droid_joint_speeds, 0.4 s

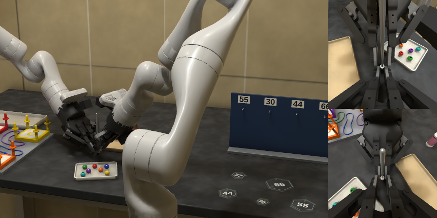R joints -9 49 -44 117 14 -4 40, 490 5 834, 23 63 -74, 94 -34 0, 19. L joints -16 64 -42 88 -16 48 113, 504 44 812, -26 -72 -64, -94 34 0, 9. Camera -781 -686 1429, 88 35 -32, 37 -93 0

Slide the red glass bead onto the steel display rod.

[-0.11, -0.04, -0.08, 0.06, 0.03, 0.04, 0.01, 0.77, 0.00, 0.00, 0.00, 0.00, 0.00, 0.00, 0.00, 1.00]
